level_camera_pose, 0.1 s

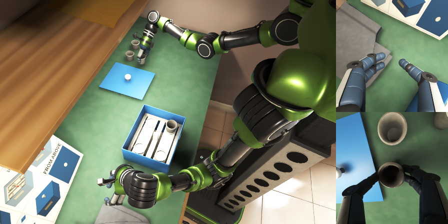R -80 881 1013, -19 98 -3, 39 10 92, 41, tips 0 -31 145, 12 28 147, -12 27 146. L -134 792 207, -46 88 -11, -21 1 98, 30, tips 0 24 145, 12 -23 147, -12 -23 146. Base. Camera 934, 7 81 58, 100 -9 0
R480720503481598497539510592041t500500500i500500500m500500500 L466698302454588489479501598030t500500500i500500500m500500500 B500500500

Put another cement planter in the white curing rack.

R480717503481598497539510592026t500515496i500485496m500487496 L466698302454588489479501598029m500501500
